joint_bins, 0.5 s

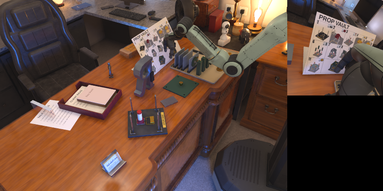R joints 6 27 103 -21 -95 36, 701 -114 221, 10 5 -99, 67 -74 3, 39, tips 20 16 149, 20 97 150, 8 52 89, -13 49 80. Torso joints 668. Base. Camera 272 1117 983, 35 -68 -65, -92 -40 -8

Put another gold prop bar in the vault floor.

181 128 129 169 141 75 87 128 128 128 128 128 128 128 128 128 128 128 128 128 128 128 128
